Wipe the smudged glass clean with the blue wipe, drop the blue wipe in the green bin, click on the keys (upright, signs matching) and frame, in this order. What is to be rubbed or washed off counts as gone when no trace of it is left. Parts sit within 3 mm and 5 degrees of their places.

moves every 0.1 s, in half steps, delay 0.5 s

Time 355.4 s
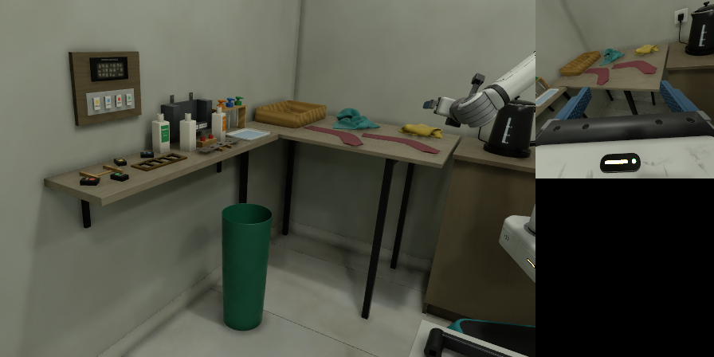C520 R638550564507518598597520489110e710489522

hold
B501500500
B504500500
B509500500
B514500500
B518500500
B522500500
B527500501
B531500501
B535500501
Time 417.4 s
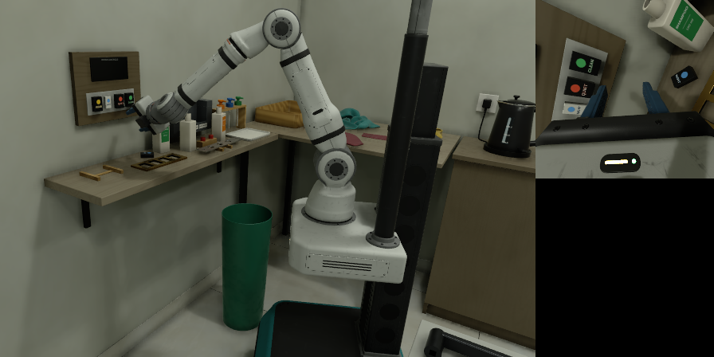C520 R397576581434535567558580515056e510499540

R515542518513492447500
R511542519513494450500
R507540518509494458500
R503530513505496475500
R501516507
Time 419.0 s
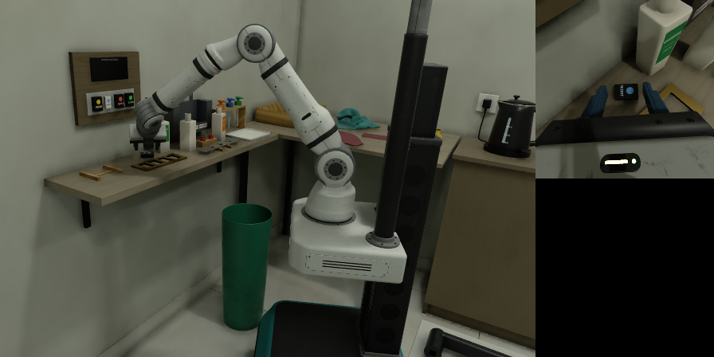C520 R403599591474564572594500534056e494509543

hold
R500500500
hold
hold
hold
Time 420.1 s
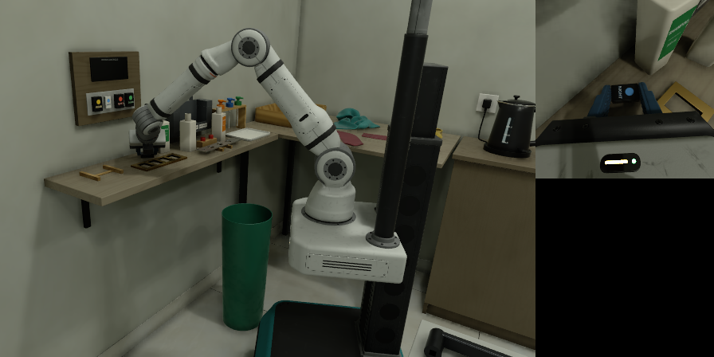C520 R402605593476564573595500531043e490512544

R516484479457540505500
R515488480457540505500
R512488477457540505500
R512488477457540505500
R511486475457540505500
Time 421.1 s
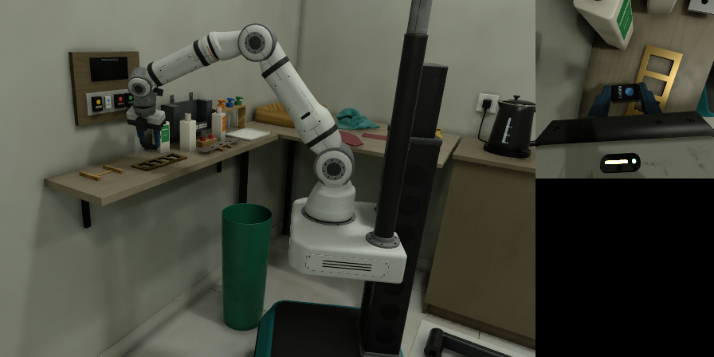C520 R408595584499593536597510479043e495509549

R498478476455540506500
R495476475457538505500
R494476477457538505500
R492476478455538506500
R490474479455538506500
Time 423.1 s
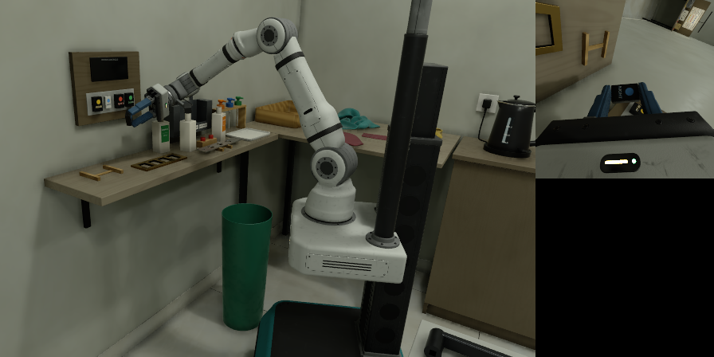C520 R399569563435536433510416446043e508504564

R463480512466532503500
R468488514480520501500
R476494512493508501500
R485498510
R491498505
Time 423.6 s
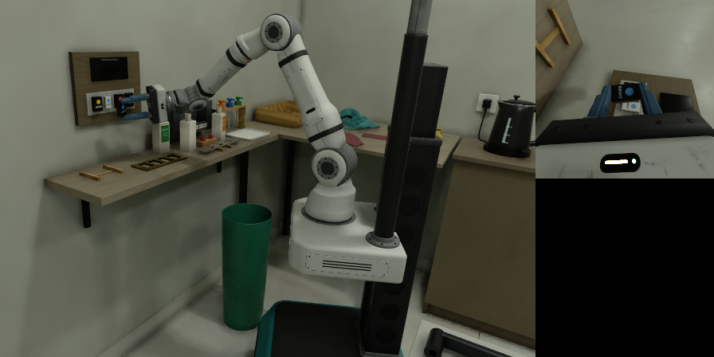C520 R393562563415511449500402479043e510501560

hold
R500500500
hold
hold
hold
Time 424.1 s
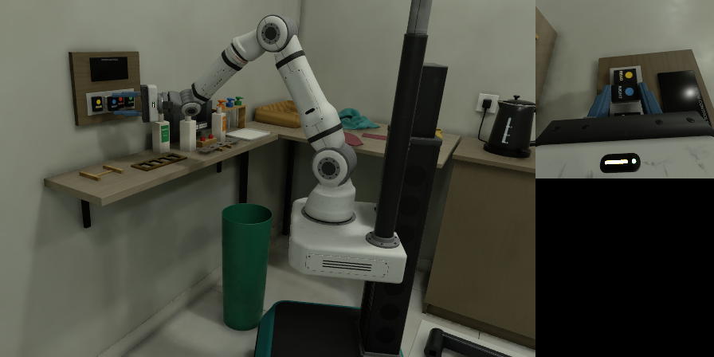C520 R385559566406500465500400500043e508503559

R498498501
R495498504498500501500
R492498506
R491498505
R491500505
R491500505
R491500505
R488500505
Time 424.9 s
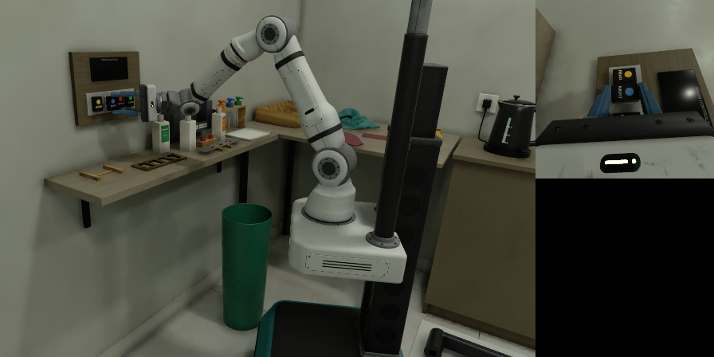C520 R384559567406500465500400500043e507503559

R488500505
R491498505
R487498506
R482498507
R498500501500500500500
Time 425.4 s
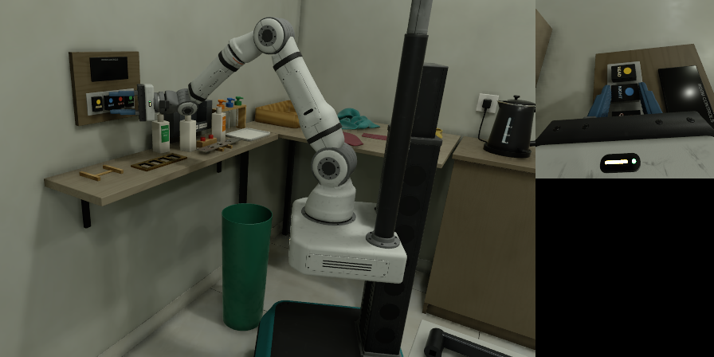C520 R382558568406500465500400500043e505504560

R497500500
hold
hold
hold
hold
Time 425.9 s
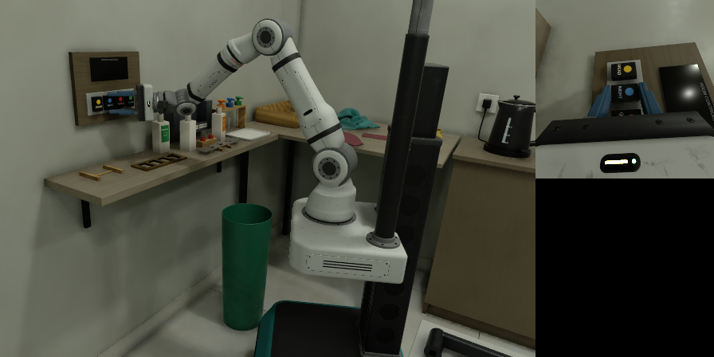C520 R381559569407499464501400500043e504505561

R500498497499502498500
R502498496
hold
hold
hold
R502498499500500500500
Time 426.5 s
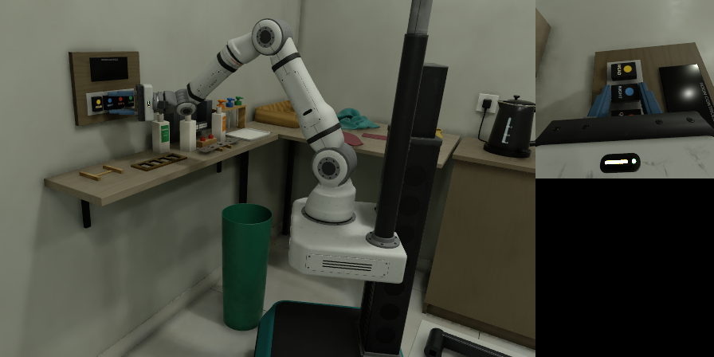C520 R381559569407499464501400500043e504505561

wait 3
R502498499500500500510
hold
hold
R500500500
R502502499
R509500495
R519498489499500498500
R526498484
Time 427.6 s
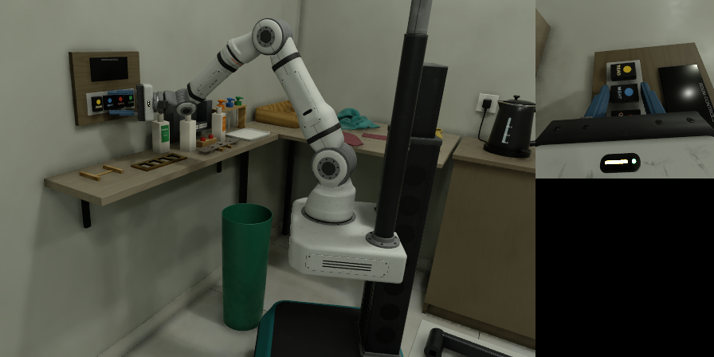C520 R381558569407499464501400500053e505505560

R536504483498500494500
R548516489493502480500
R554526496486506465531
R548536507481508456500
R541542515479506450500
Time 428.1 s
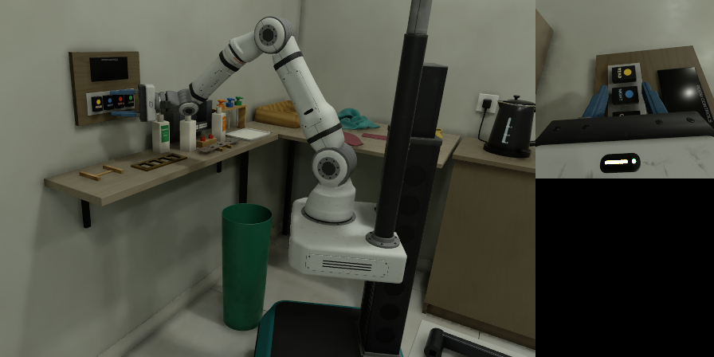C520 R383558568406499465501400500053e506504559

R538544518480506449500
R538544520480508449500
R536544522480508449500
R535546520479508447500
R535546520479508447500
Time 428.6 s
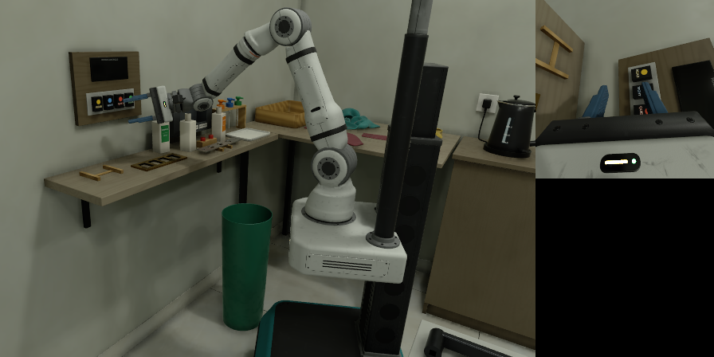C520 R396565566408522467473404512053e516498555

R535546520479508447500
R535546520480508449500
R535546517480508449500
R534548516478508448500
R532550513479508450500
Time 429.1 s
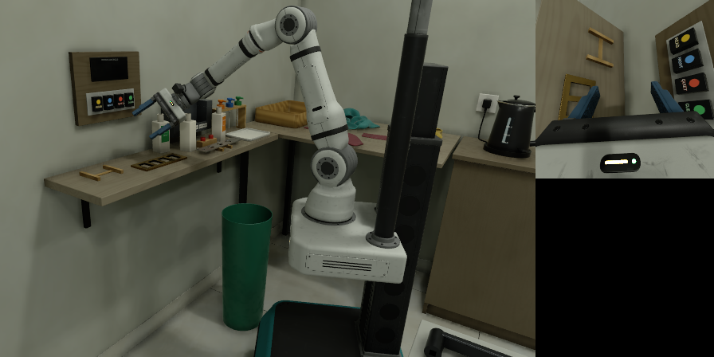C520 R405576571423553465437428530082e520496556

R525552508481506453500
R518546503486504465500
R509534498492502481500
R502518496
hold
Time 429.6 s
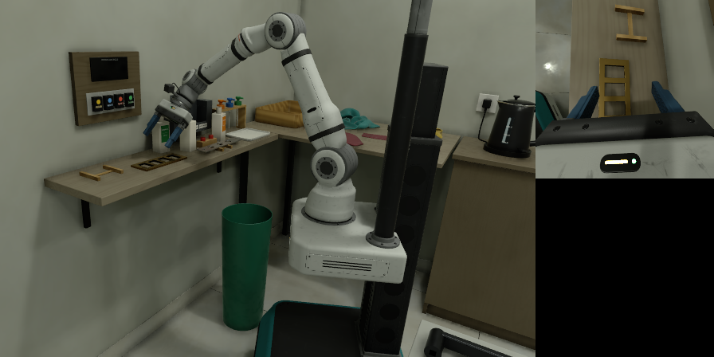C520 R415590577456578456414478546084e513500562

hold
hold
R496510498500502500500
R492520496501502502500
R492526496503502500500
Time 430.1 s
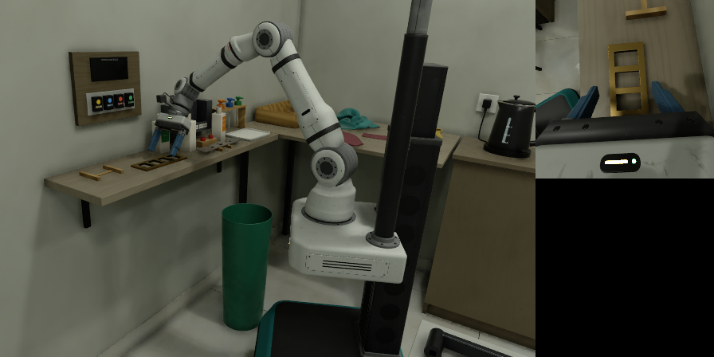C520 R418600577472582449413501549084e505507567

R495522497
R496516498500502500500
R497508500498502501474
R500502500
hold
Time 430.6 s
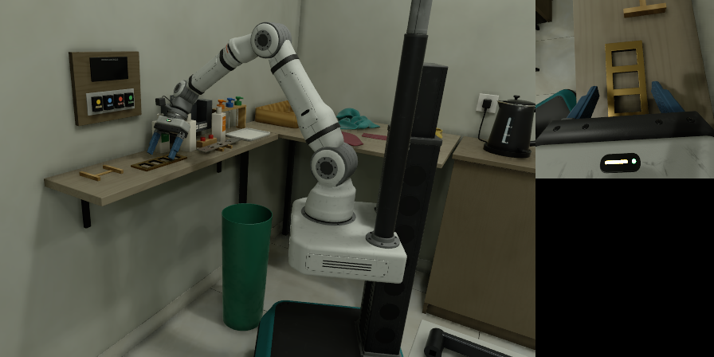C520 R417603576471582450413500550084e504507567

hold
hold
hold
R500498500
R503486503
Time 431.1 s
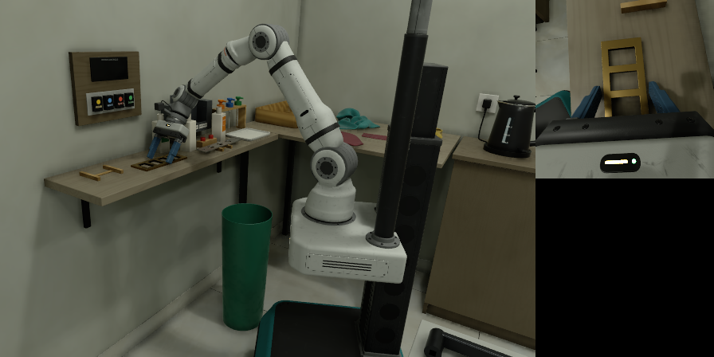C520 R416606576471582451414500551071e502508568

R501470504503500503500
R491452502508498519500
R481440495514496538500
R475440492520498549500
R473446489521498553500
R470448486524500553500
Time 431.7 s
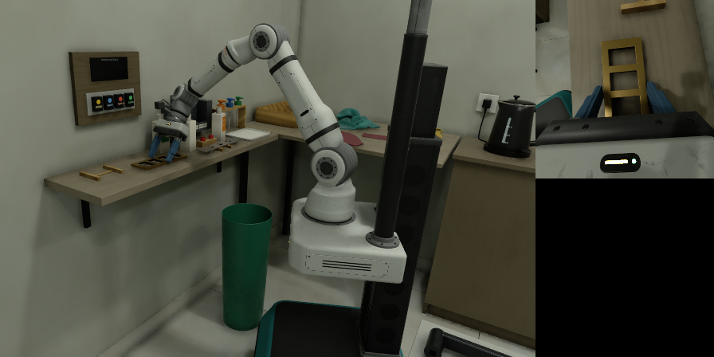C520 R416605576471582451414500551069e503508567

R470448486524500553500
R472448485524500550500
R473448486526502549500
R476448487526504546500
R476450487526504546500
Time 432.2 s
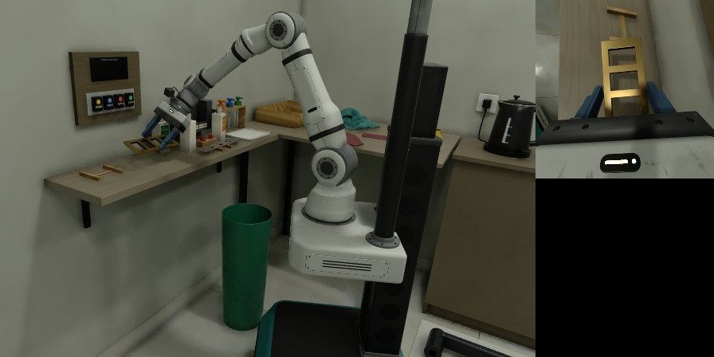C520 R410589575441571462421459546069e514500561

R474450488529504546500
R471448488530504548500
R471446490531504547500
R469448494533504545500
R463458502529504538500
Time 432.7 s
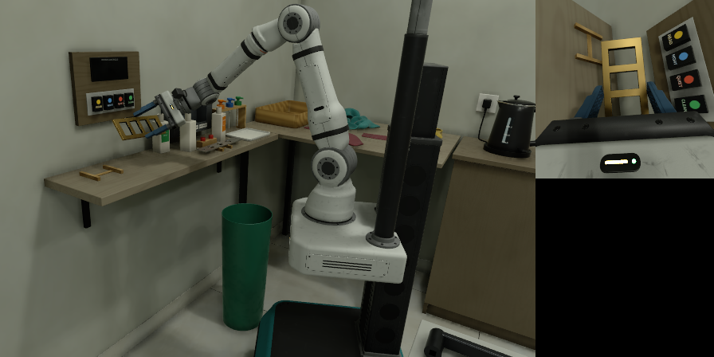C520 R403575571413544478451419533069e522495553

R457470510522502526500
R462484514512500514500
R473494512
R486498509
R492498506
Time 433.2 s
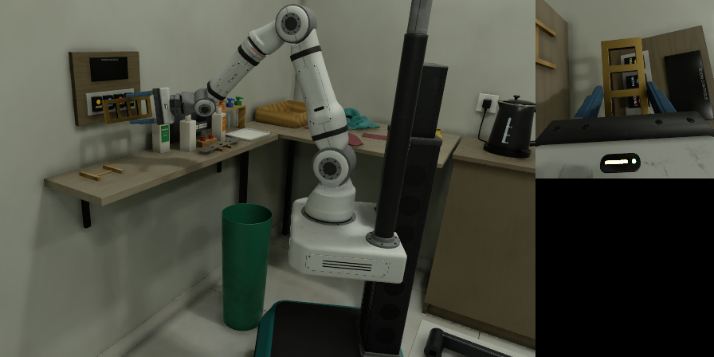C520 R395561568401508489491401508069e520496551

hold
hold
hold
R500500500
R498500501501500502500
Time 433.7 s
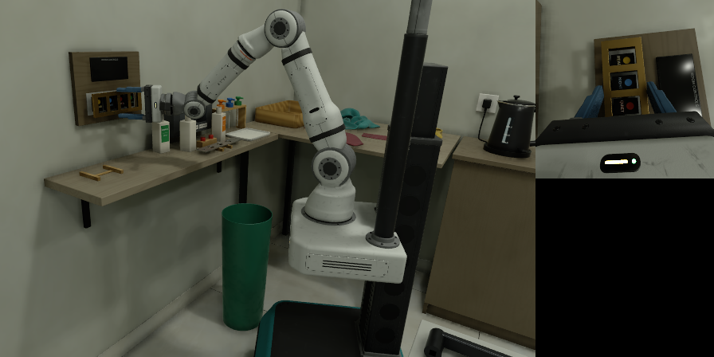C520 R387558571401500490500400500069e513499553

R494500502
R493500504
R493500504498500501500
R492500506
R492500506
R491500505
R491498505
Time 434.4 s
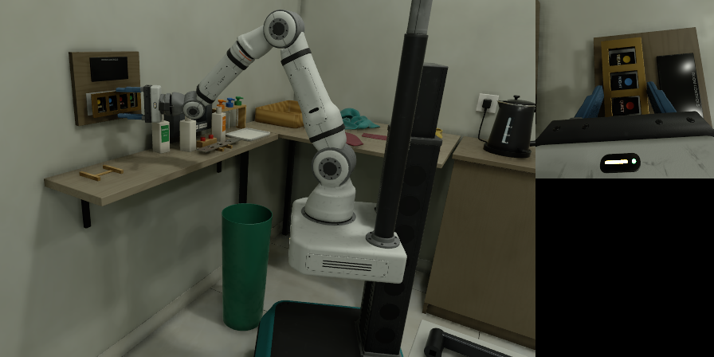C520 R387558571401500490500400500069e512499554

R491498505
R493498504
R493500504
R491500505
R491498505
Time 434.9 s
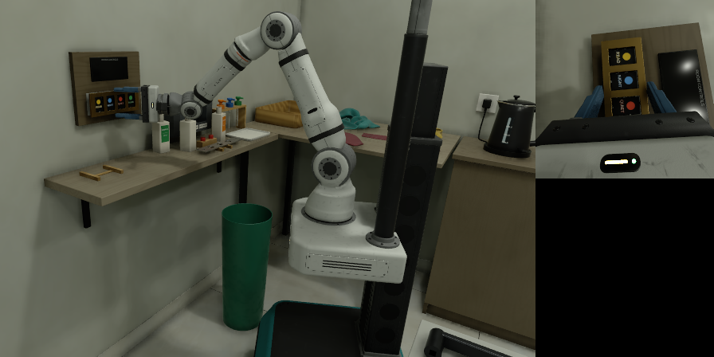C520 R384559573401499490501400500069e510501555

R488498507
R485500510
R482500510500502500500
R498500501500502500500
hold
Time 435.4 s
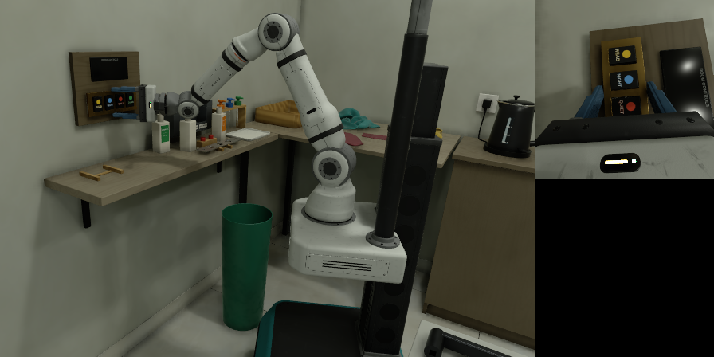C520 R382559574401499490501400500069e508501555

hold
hold
hold
hold
R502500499
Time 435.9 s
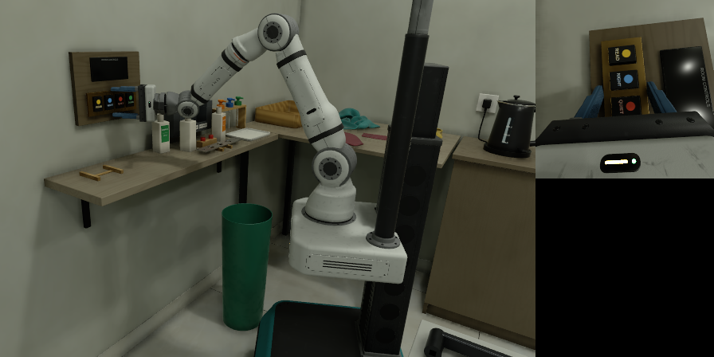C520 R382559574401499489501400500069e508501556

R503500497
R505500496
hold
hold
R502498499
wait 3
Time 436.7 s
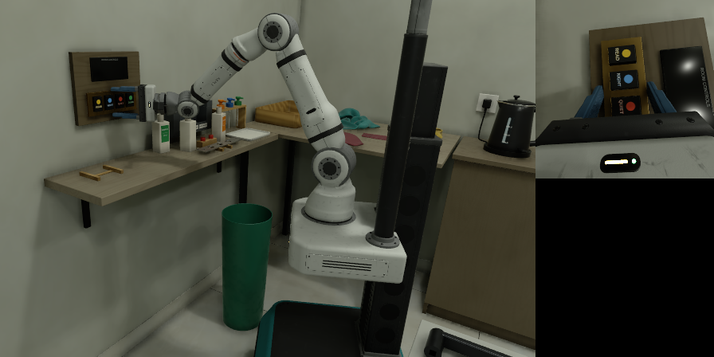C520 R382559574400499490501400500069e509501555

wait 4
R500498500500500500510
hold
hold
hold
R504500499
R510500494
R519500489
R531500481
R543498477
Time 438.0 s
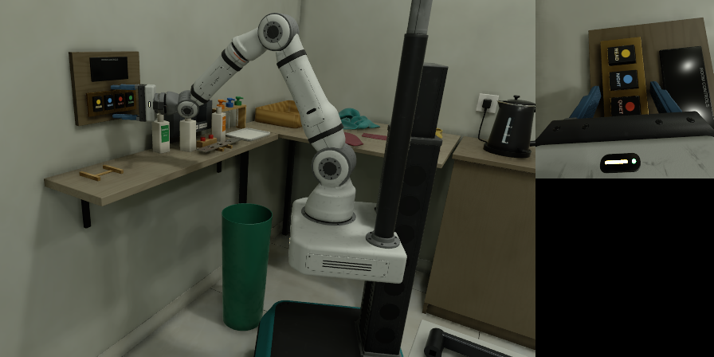C520 R382558574400499490501400500079e509501555

R558494467
R569490461
R566482463
R551480470
R531482481
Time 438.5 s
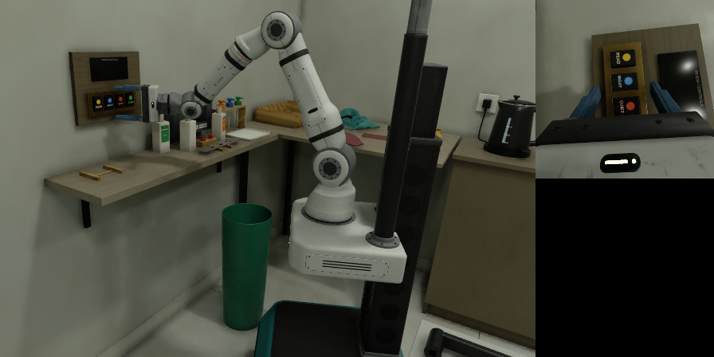C520 R386559572400499490501400500079e511500554

R516488491
R506494498
hold
hold
hold
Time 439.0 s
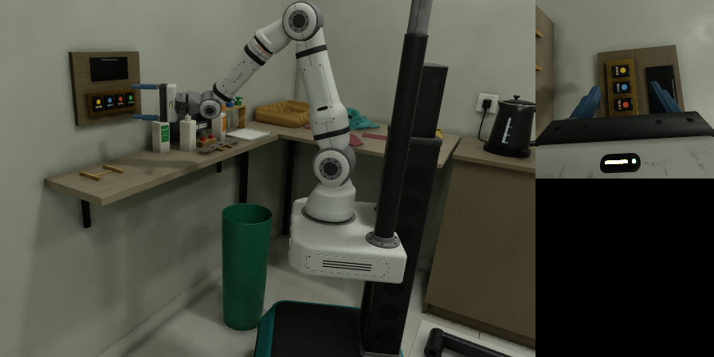C520 R401556564400499490501400500079e526493548

hold
hold
hold
hold
hold
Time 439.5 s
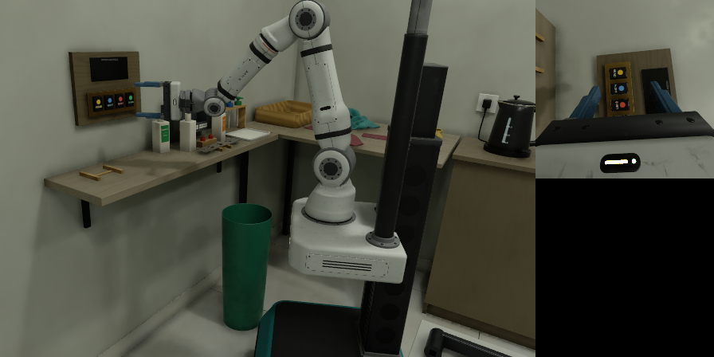C520 R404554562400499490501400500079e529492547

hold
hold
hold
hold
hold
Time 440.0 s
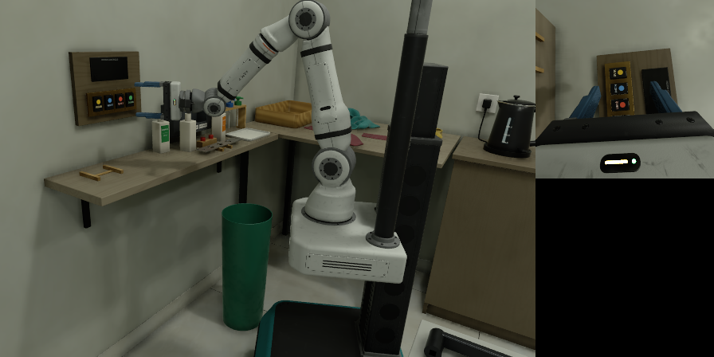C520 R404554562400499490501400500079e529492547

done
